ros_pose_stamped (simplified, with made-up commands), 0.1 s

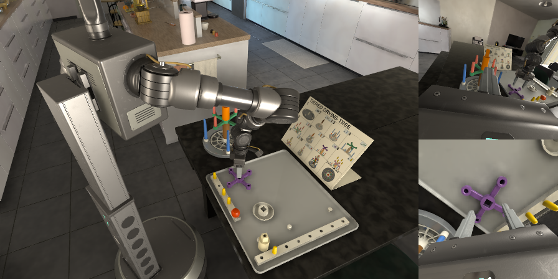R 382 -298 871, 0 0 -100, -80 -59 0, 60. L 357 113 1089, 74 -67 0, -67 -74 0, 0. Base. Camera -272 -827 1753, 52 57 -64, 71 -70 -5
right_pose: {position: {x: 0.3825, y: -0.2978, z: 0.8707}, orientation: {x: 0.893, y: -0.451, z: 0.000, w: 0.002}}
right_gripper: {position: 0.0602}
left_pose: {position: {x: 0.3569, y: 0.1135, z: 1.0885}, orientation: {x: 0.661, y: -0.253, z: 0.659, w: 0.253}}
left_gripper: {position: 0.0000}
base: {forward: 0.0000, left: 0.0000, turn_left: 0.000}

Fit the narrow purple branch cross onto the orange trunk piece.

right_pose: {position: {x: 0.3825, y: -0.2979, z: 0.8655}, orientation: {x: 0.893, y: -0.451, z: 0.000, w: 0.002}}
left_pose: {position: {x: 0.3569, y: 0.1134, z: 1.0885}, orientation: {x: 0.661, y: -0.253, z: 0.659, w: 0.253}}
left_gripper: {position: 0.0004}
